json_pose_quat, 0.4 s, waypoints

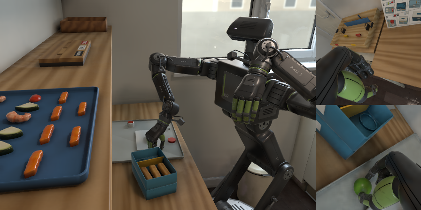R 465 -81 26, -6 -1 -100, 99 15 -7, 16, tips 15 25 124, 15 67 126, 6 44 69, -10 41 61, -22 40 55. L 372 335 373, -1 0 -100, -90 -43 1, 18, tips 15 -30 125, 21 -63 125, 5 -63 125, -12 -63 122, -27 -66 109. Base. Camera 939 895 740, -40 -82 -40, -90 44 0
{"right": {"position": [0.465, -0.081, 0.026], "rotation": [0.022, -0.651, -0.758, 0.024], "gripper": 0.016, "thumb": [0.015, 0.025, 0.124], "index": [0.015, 0.067, 0.126], "middle": [0.006, 0.044, 0.069], "ring": [-0.010, 0.041, 0.061], "little": [-0.022, 0.040, 0.055]}, "left": {"position": [0.372, 0.335, 0.373], "rotation": [0.001, 0.845, -0.534, -0.004], "gripper": 0.018, "thumb": [0.015, -0.030, 0.125], "index": [0.021, -0.063, 0.125], "middle": [0.005, -0.063, 0.125], "ring": [-0.012, -0.063, 0.122], "little": [-0.027, -0.066, 0.109]}, "base": [0.000, 0.000, 0.000]}

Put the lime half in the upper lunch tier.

{"right": {"position": [0.470, -0.072, 0.131], "rotation": [0.021, -0.634, -0.772, 0.024], "gripper": 0.001, "thumb": [0.015, 0.030, 0.123], "index": [0.015, 0.063, 0.125], "little": [-0.021, 0.040, 0.055]}, "left": {"rotation": [0.002, 0.845, -0.534, -0.005]}}
